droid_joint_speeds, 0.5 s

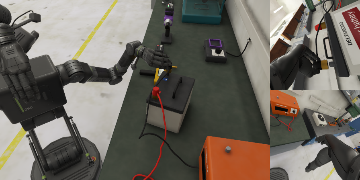R joints 150 7 -71 73 -81 113 -110, 367 27 1303, 0 0 -100, 100 0 0, 96, tips 15 -12 123, 21 106 124, 4 106 125, -13 107 122, -28 104 102. L joints -14 48 82 121 81 -57 -75, 329 619 1124, 71 68 -18, -70 63 -34, 23, tips 8 -14 124, 27 -49 125, 5 -55 129, -12 -47 122, -28 -49 109. Torso joints 200. Camera 960 50 1731, -63 38 -68, 53 85 -1

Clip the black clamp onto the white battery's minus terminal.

[0.00, 0.00, 0.00, 0.00, 0.00, 0.00, 0.00, 0.00, 0.000, 0.000, 0.000, 0.000, 0.000, 0.000, 0.000, 0.000, 0.000, 0.000, 0.000, 0.000, 0.000, 0.000, 0.000, -0.03, 0.01, 0.02, 0.00, -0.01, -0.06, 0.04, 0.92, 0.000, 0.000, 0.000, 0.000, 0.000, 0.000, 0.000, 0.000, 0.000, 0.000, 0.000, 0.000, 0.000, 0.000, 0.000, 0.000]
